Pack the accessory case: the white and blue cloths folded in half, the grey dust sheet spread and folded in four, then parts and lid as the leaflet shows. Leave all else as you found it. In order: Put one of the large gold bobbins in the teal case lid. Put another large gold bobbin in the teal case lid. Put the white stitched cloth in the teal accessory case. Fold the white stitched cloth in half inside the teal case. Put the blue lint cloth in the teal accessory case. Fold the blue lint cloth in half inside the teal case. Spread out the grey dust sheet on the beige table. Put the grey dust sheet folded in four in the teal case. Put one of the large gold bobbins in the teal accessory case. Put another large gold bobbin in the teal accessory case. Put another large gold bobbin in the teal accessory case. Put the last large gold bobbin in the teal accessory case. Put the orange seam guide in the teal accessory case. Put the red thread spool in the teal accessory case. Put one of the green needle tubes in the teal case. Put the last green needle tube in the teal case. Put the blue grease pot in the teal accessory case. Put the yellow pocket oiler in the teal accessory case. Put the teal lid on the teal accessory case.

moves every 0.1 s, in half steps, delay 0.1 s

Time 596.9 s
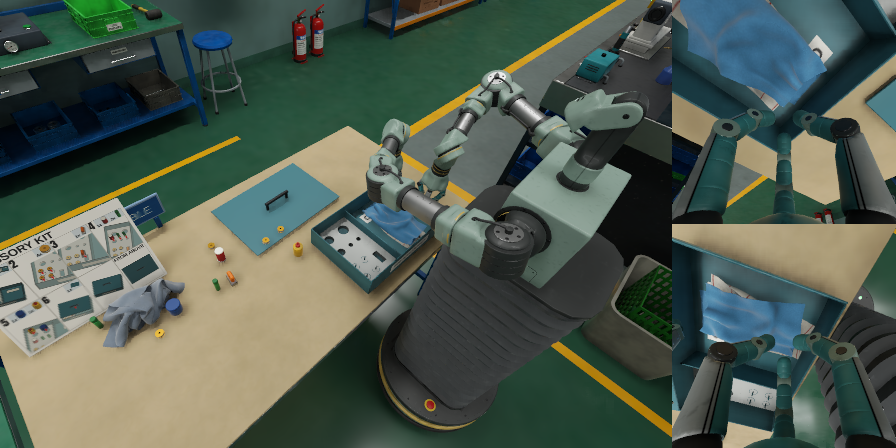C550 R596726471496600504554506416024t500480647i517510646m483510646e641640517 L562729495503600502409504459024t500520647i517490647m483490646e544666425

R502440480496500493500 L484434482498500504500
R502448485494500494500 L485444484499500506500
R501460487 L490454488
R502474492 L494470490
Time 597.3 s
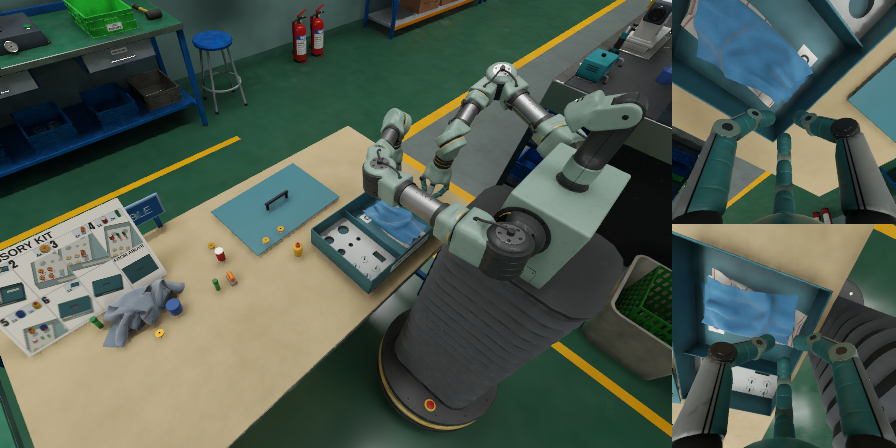C550 R597716468499600501554502416024t500480647i517510646m483510647e641633516 L559719493500600501409501459024t500520647i517490647m483490646e541659424

R500484493
L500492496
hold
hold
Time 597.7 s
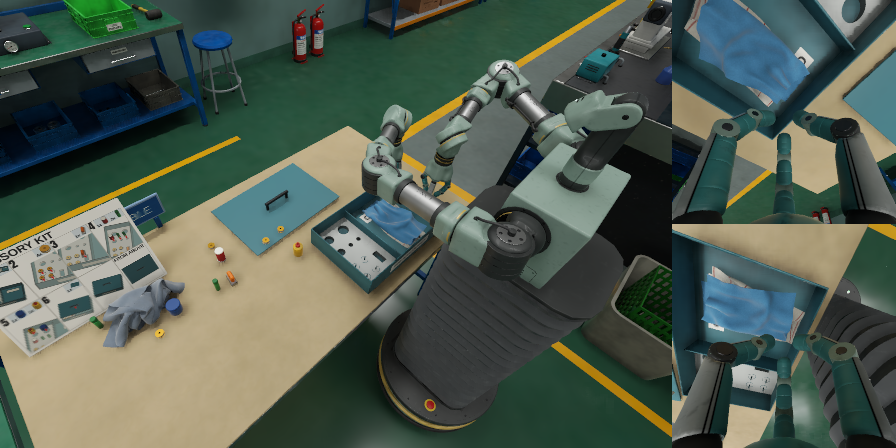C550 R597714467499600500554501416024t500480647i517510646m483510646e641631516 L558716492500600501409500459024t500520647i517490647m483490646e540656424

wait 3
L501498497
hold
hold
L501498497
B499504498
B498511496
L500498496500500500500 B496517495
L496496490 B495523493
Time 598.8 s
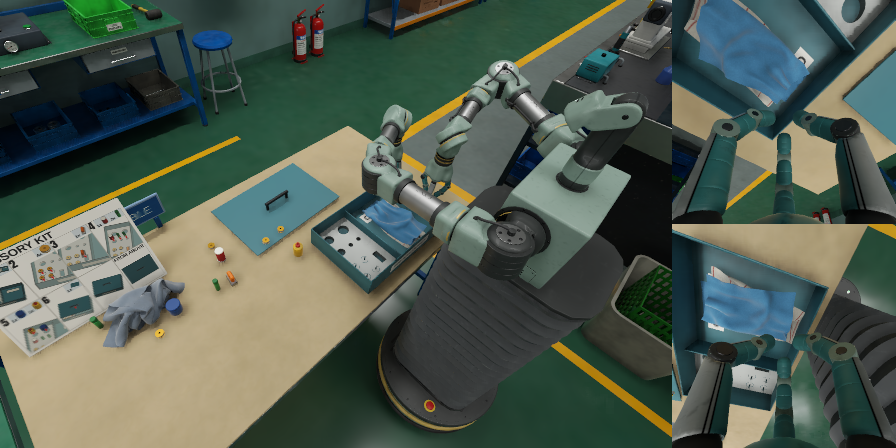C550 R596714467499600500553501415024t500480647i517510646m483510646e640631514 L558717492500600501409500459024t500520647i517490647m483490646e539656423

B494529491
B494535489
R501498497 B493539488
B492544486
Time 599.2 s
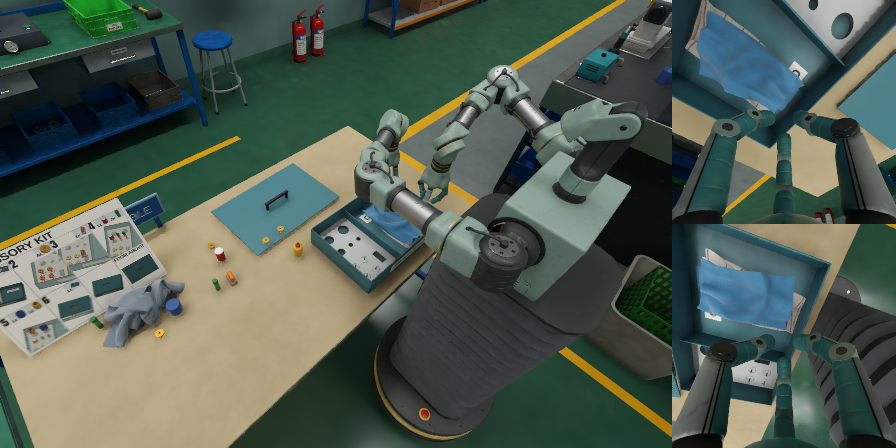C550 R592714458499600500551501414024t500480647i517510646m483510646e637631505 L554716484500600501408500461024t500520647i517490647m483490646e533656416

B490549485
B489554483
B489558482
B489562481
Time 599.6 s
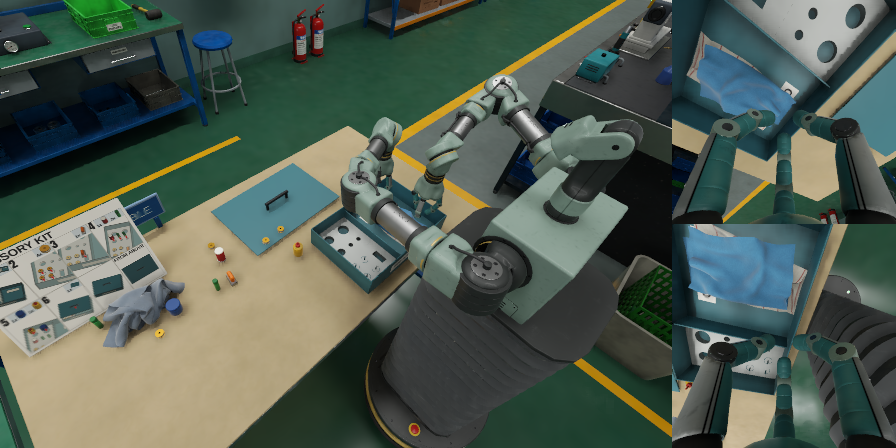C550 R584714444499600500548501412024t500480647i517510646m483510646e631631489 L547717472500600500406500465024t500520647i517490647m483490646e524656404

B488565480
B487569478
B487571477
B487574477
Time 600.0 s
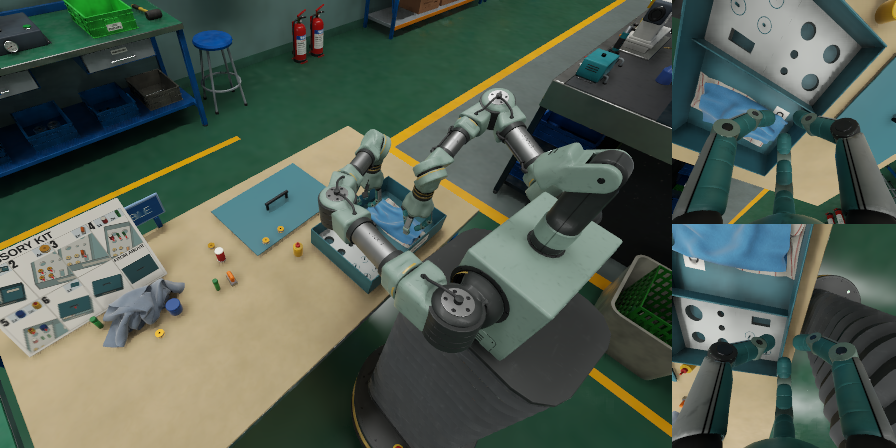C550 R572714425499600500543501410024t500480647i517510646m483510646e622631467 L537717455500600501404500471024t500520647i517490647m483490646e510656389

B486575477
B486577476
B486577476
B486578476
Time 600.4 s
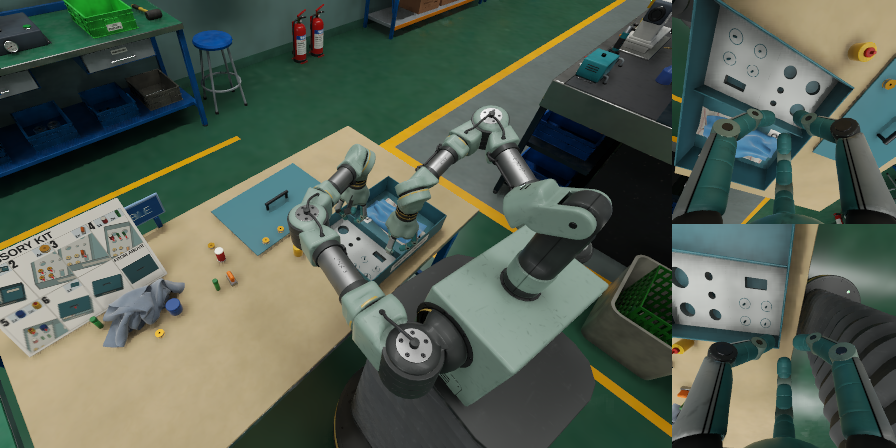C550 R557714405499600501536501407024t500480647i517510646m483510646e609631443 L524716437500600501403500477024t500520647i517490647m483490646e493656373

B485578476
B486578475
B486577476
B486575476
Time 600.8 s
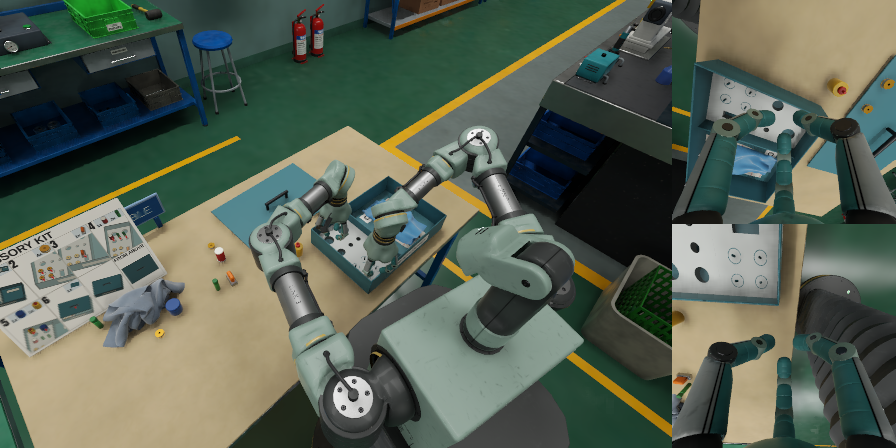C550 R540714384500600501530501405024t500480647i517510646m483510646e595631419 L509716419500600501401500484024t500520647i517490647m483490646e474656357

B486573477
B487571478
B488568479
B488565480
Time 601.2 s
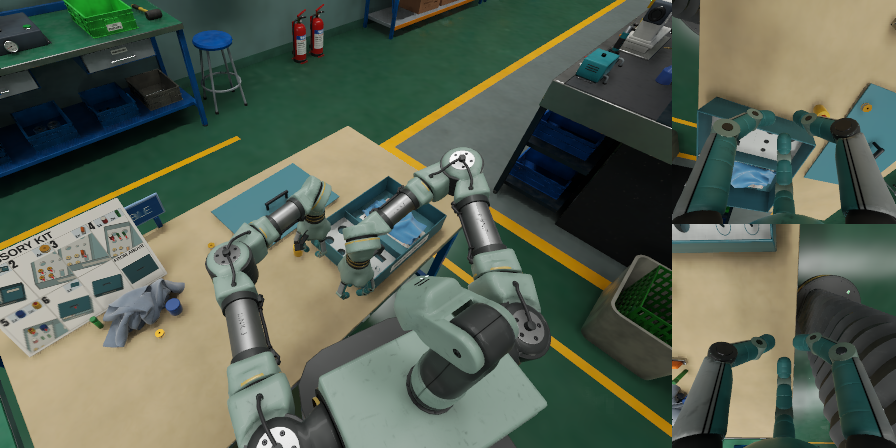C550 R522714366500600501524501403024t500480647i517510646m483510646e580631398 L494716402500600501400500491024t500520647i517490647m483490646e454656343

B488561481
B489558482
B490553483
B491549484
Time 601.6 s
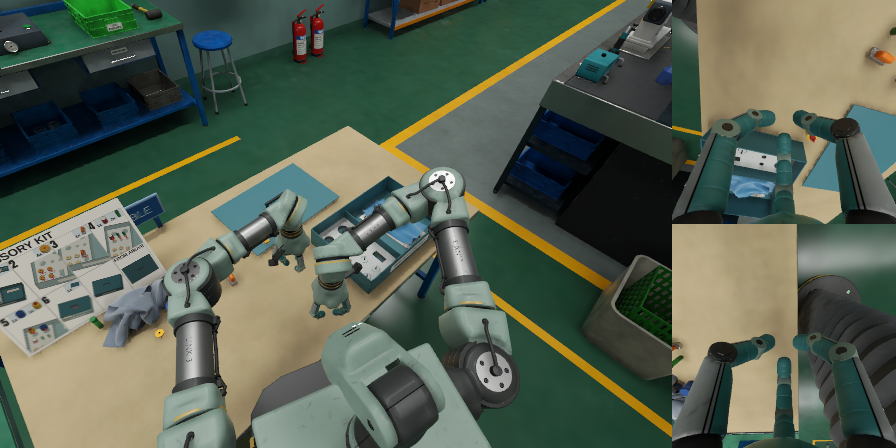C550 R506714352500600501518501402024t500480647i517510646m483510646e566631380 L480716389500600501400500496024t500520647i517490647m483490646e438656333

B492544486
B493539488
B493533490
B494527491
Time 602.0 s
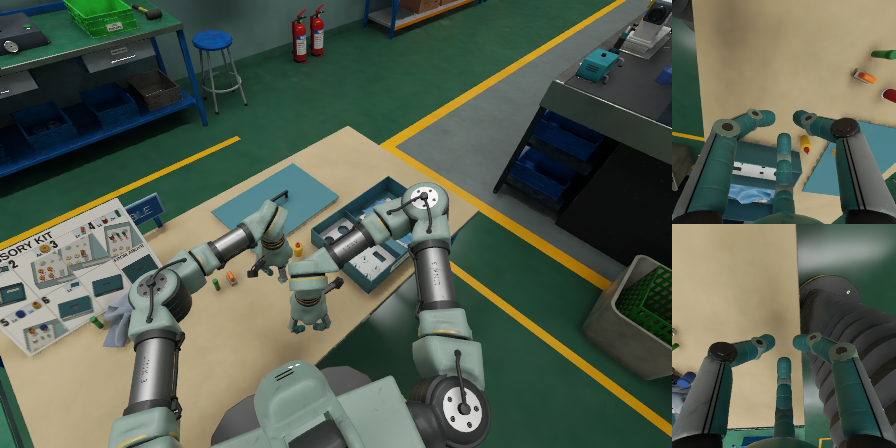C550 R494714342500600501514501401024t500480647i517510646m483510646e555631368 L470716381500600501400500500024t500520647i517490647m483490646e425656326

B496522493
B497516495
B498510497
hold
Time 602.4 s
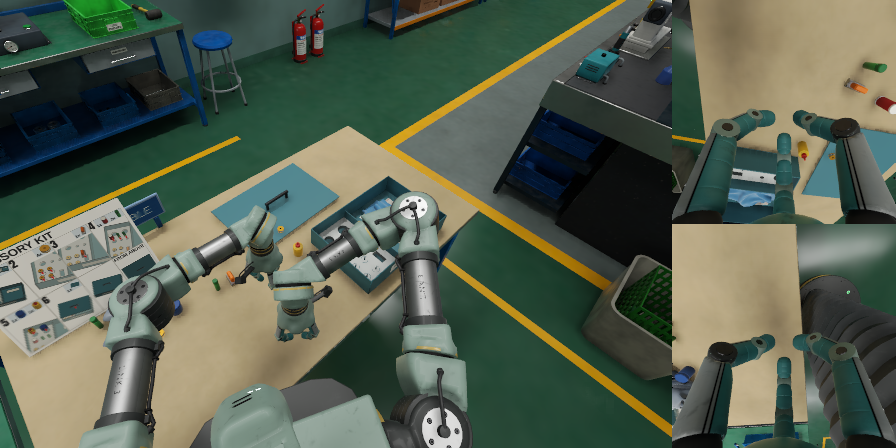C550 R488714337500600501512501401024t500480647i517510646m483510646e549631362 L464716376500600501400500502024t500520647i517490647m483490646e418656322

hold
hold
L501498497t500508500i507496500m493496500
L491496494500502500500t500511500i510495500m490494500
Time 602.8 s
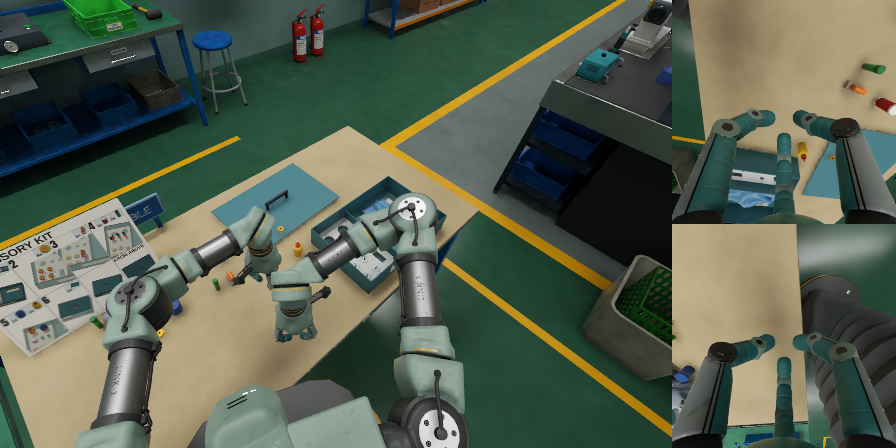C550 R488714337500600501512501401024t500480647i517510646m483510646e549631361 L464717376500600501400500503024t500520647i517490647m483490646e418656322

L475498487500504500500m492495500
L458498482500508500500t500504500
L436500474500514500500
L417500467500520500500
